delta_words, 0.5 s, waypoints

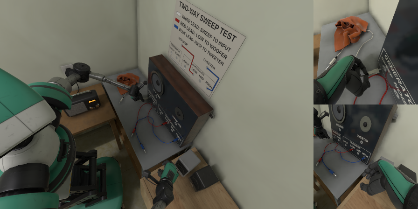R 93 789 194, -21 92 32, 66 -11 74, 19, tips 15 30 124, 21 64 125, 4 64 125, -12 65 122, -28 67 109. L -38 904 726, 50 86 -6, 49 -35 -80, 0, tips 17 -37 107, 19 -53 108, 7 -45 63, -10 -43 57, -22 -41 51. Base. Camera 948, 7 79 61, 100 -8 0

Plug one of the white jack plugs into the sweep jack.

R right 0t500499500i500500500m500499500r500501500l500500500 L right 21 up 2 away 10 tipaway 2 cw 1 tipright 3t501492496i501507495m500500500r500500499l500500500 B500500500
